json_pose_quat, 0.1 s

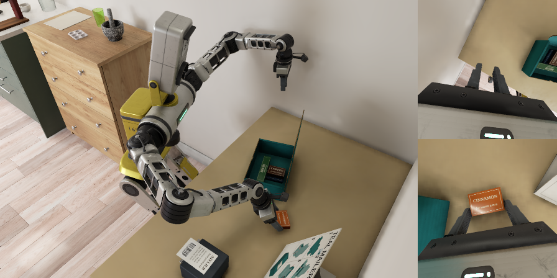R 539 -179 19, 46 18 -87, 36 -93 0, 74. L 442 384 225, 11 0 -99, 0 -100 0, 26. Base. Camera 564 -925 1082, -26 69 -68, 94 33 -3
{"right": {"position": [0.539, -0.179, 0.019], "rotation": [0.049, -0.950, -0.177, -0.253], "gripper": 0.074}, "left": {"position": [0.442, 0.384, 0.225], "rotation": [0.002, 0.999, -0.001, 0.054], "gripper": 0.026}, "base": [0.000, 0.000, 0.000]}

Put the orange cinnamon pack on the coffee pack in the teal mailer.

{"right": {"rotation": [0.048, -0.950, -0.177, -0.253], "gripper": 0.071}}
